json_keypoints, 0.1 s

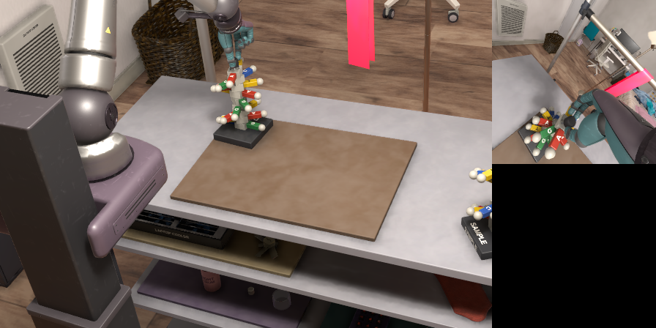R 618 -9 238, 0 0 -100, 95 30 0, 23, tips 15 28 124, 24 67 125, 6 66 126, -10 41 66, -22 39 60. Base. Camera -837 -837 1176, 69 40 -60, 42 -90 -12
{"arm": {"points": [618.3, -9.2, 358.0, 597.6, -15.8, 238.0, 638.8, -2.6, 238.0], "thumb": [15.0, 28.4, 124.4], "index": [23.9, 67.1, 125.3], "middle": [6.1, 66.3, 125.6], "ring": [-9.9, 40.6, 65.8], "little": [-21.6, 39.2, 59.6]}, "base": [0.0, 0.0, 0.000]}

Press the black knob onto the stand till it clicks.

{"arm": {"points": [618.0, -8.3, 354.4, 600.8, -13.8, 234.4, 634.8, -2.9, 234.4], "thumb": [15.0, 32.1, 124.4], "index": [23.9, 62.2, 125.3], "middle": [6.1, 60.4, 125.6], "ring": [-10.0, 40.7, 65.1], "little": [-21.4, 39.4, 59.3]}, "base": [-0.1, -0.2, 0.000]}
